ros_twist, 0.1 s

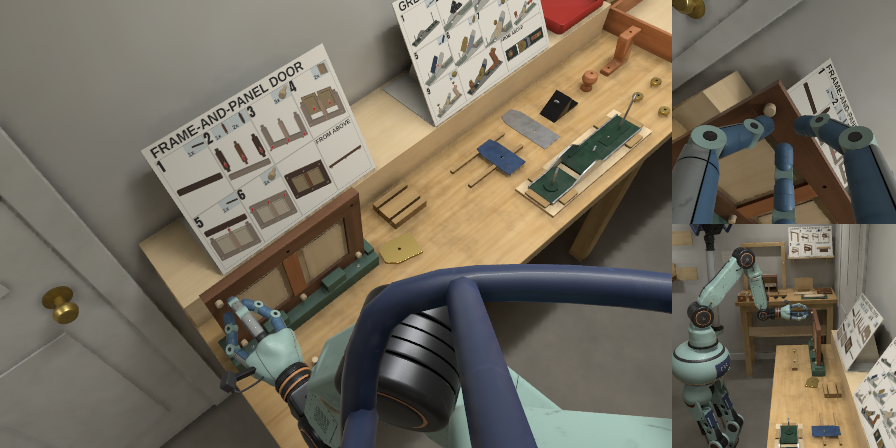R 464 370 1096, 94 35 -3, 32 -81 50, 22, tips 0 -19 147, 16 10 147, -16 9 147. Base. Camera 26 263 1890, 56 -11 -82, -32 -94 -10

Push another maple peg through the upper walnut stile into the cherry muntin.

twist: {linear: {x: -0.038, y: -0.076, z: -0.109}, angular: {x: -0.18, y: 0.93, z: 0.41}}
gripper: {position: 0.023}
thumb: {thumb_x: 0.000, thumb_y: 0.000, thumb_z: 0.000}
index: {index_x: 0.000, index_y: 0.000, index_z: 0.000}
middle: {middle_x: 0.000, middle_y: 0.000, middle_z: 0.000}
cmd_vel: {linear: {x: 0.000, y: 0.000}, angular: {z: 0.00}}
